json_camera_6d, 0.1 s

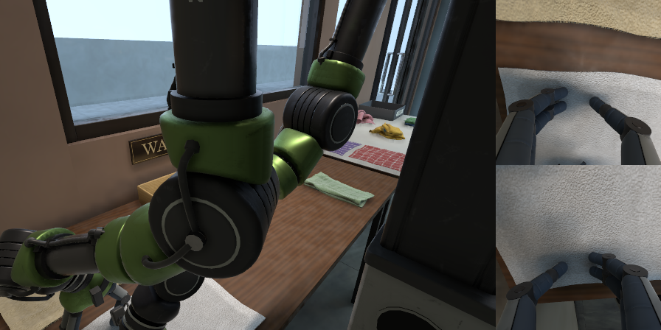R -164 370 441, -5 91 41, 67 -28 69, 30, tips 0 -24 145, 12 23 146, -12 23 147. L -288 320 538, -4 91 42, 67 -29 69, 32, tips 0 25 145, 12 -24 147, -12 -24 147. Base. Camera 546, 4 -91 -41
{"right": {"position": [-0.164, 0.370, 0.441], "rotation": [-0.745, -0.304, 0.594, 0.666, -0.276, 0.694], "gripper": 0.030, "thumb": [0.000, -0.024, 0.145], "index": [0.012, 0.023, 0.146], "middle": [-0.012, 0.023, 0.147]}, "left": {"position": [-0.288, 0.320, 0.538], "rotation": [-0.743, -0.304, 0.596, 0.668, -0.288, 0.686], "gripper": 0.032, "thumb": [0.000, 0.025, 0.145], "index": [0.012, -0.024, 0.147], "middle": [-0.012, -0.024, 0.147]}, "base": [0.000, 0.000, 0.000]}

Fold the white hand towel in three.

{"right": {"position": [-0.164, 0.371, 0.441], "rotation": [-0.745, -0.304, 0.594, 0.666, -0.275, 0.694], "gripper": 0.031, "thumb": [0.000, -0.025, 0.145], "index": [0.012, 0.023, 0.147], "middle": [-0.012, 0.023, 0.146]}, "left": {"position": [-0.287, 0.321, 0.539], "rotation": [-0.743, -0.304, 0.596, 0.668, -0.288, 0.686], "gripper": 0.031, "thumb": [0.000, 0.025, 0.145], "index": [0.012, -0.024, 0.146], "middle": [-0.012, -0.024, 0.147]}, "base": [0.000, 0.000, 0.000]}
